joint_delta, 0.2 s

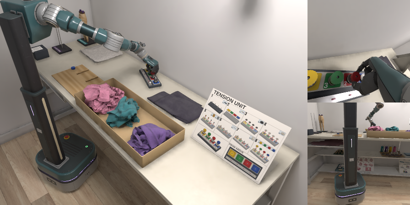R joints 40 61 -67 71 33 -64 100, 506 -531 872, -1 -1 -100, 30 -95 0, 14, tips 18 26 124, 20 66 125, 6 45 63, -10 43 56, -22 42 51. Torso joints 853. Base. Camera -907 -1330 1827, 70 39 -60, 49 -87 0

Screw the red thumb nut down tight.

R503495501494499500500486t511535485i501470487m500499501r500500500l500500500 B500500500
